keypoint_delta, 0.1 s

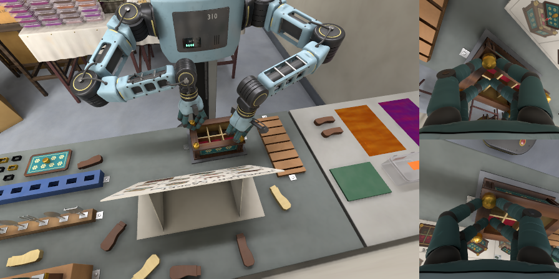R -64 595 484, 5 99 -9, 90 0 45, 19, tips 18 -18 131, 19 18 131, -19 8 128, -19 -9 127. L 101 596 436, -7 100 6, -68 0 -73, 20, tips 19 18 131, 19 -18 131, -19 -7 128, -19 8 128. Base. Camera 691, 0 82 57, 100 1 0

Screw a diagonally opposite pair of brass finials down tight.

R497501500496500518475500477t500507498i500488496m500500500r500500500 L503500501515499531510499484t500494498i500511496m500501500r500499500 B500500500
